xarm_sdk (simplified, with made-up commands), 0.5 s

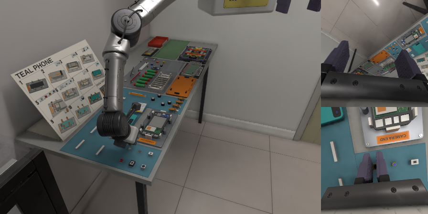R 375 -557 847, -48 32 -82, 56 83 0, 11. L 444 -66 1290, 0 0 -100, 0 -100 0, 94. Base. Camera 1007 -599 1413, -80 20 -56, 24 97 0
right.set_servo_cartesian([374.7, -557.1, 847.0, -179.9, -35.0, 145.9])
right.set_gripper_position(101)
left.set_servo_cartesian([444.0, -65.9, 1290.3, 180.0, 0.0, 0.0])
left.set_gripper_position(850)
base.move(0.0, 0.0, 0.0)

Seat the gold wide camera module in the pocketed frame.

right.set_servo_cartesian([328.3, -484.0, 858.8, -179.8, -34.9, 145.9])
right.set_gripper_position(74)
left.set_servo_cartesian([443.8, -65.8, 1290.2, 180.0, 0.0, 0.0])
